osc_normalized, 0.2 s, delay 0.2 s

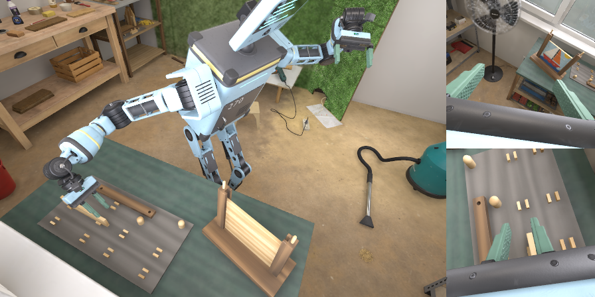R 58 -704 120, 60 19 -78, 30 -95 0, 32. L 420 244 526, 54 -69 -48, -77 -64 5, 110. Base. Camera 688 -727 930, -49 51 -71, 70 71 3

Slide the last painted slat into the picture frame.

[-0.087, -0.046, -0.028, 0.002, -0.003, 0.020, 0.41, 0.000, 0.000, 0.000, 0.000, 0.000, 0.000, -1.00, 0.000, 0.000, 0.000]
